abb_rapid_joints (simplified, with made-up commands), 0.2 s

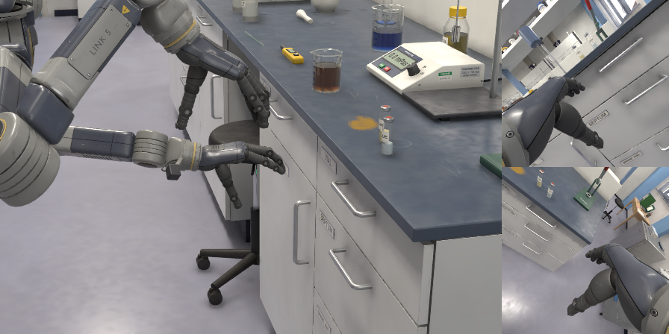R joints 81 78 -52 118 76 -97 27, 407 -332 341, 0 0 -100, 100 0 0, 96, tips 15 -12 123, 21 106 124, 4 106 125, -13 107 122, -28 104 102. L joints -28 -1 5 89 -56 -20 57, 552 59 63, 64 -6 -76, -76 11 -65, 96, tips 15 12 123, 21 -106 124, 4 -107 125, -13 -107 121, -28 -104 102. Torso joints 558. Camera 202 -1512 724, 19 91 -36, 98 -21 0
T_ROB_R: MoveAbsJ [80.6,77.7,-52.5,118.0,76.1,-96.8,27.2], v10, fine, tool0;
T_ROB_R: g_MoveTo 96.0;
T_ROB_R: Set_thumb [14.9,-12.0,123.1];
T_ROB_R: Set_index [21.1,105.6,124.2];
T_ROB_R: Set_middle [3.9,106.3,125.3];
T_ROB_R: Set_ring [-12.6,106.7,121.6];
T_ROB_R: Set_little [-28.1,104.3,102.2];
T_ROB_L: MoveAbsJ [-28.3,-0.7,4.8,88.7,-56.3,-19.6,57.2], v10, fine, tool0;
T_ROB_L: g_MoveTo 96.0;
T_ROB_L: Set_thumb [15.1,12.2,123.0];
T_ROB_L: Set_index [21.1,-105.7,123.9];
T_ROB_L: Set_middle [3.6,-107.0,124.9];
T_ROB_L: Set_ring [-12.7,-107.5,121.1];
T_ROB_L: Set_little [-28.1,-104.4,102.2];
Set_torso [558.3];

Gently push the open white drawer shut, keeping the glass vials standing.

Stop;
